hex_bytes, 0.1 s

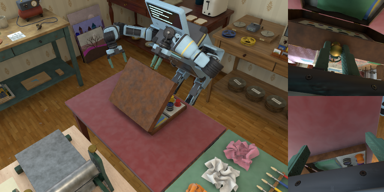R -230 999 1473, 26 90 -34, 79 0 61, 110. L 27 818 1163, -46 78 -41, 68 2 -73, 22. Base. Camera 1126, -3 67 74, 100 4 0

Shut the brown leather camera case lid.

80080080080080080000A800800800800800800DD6800800800
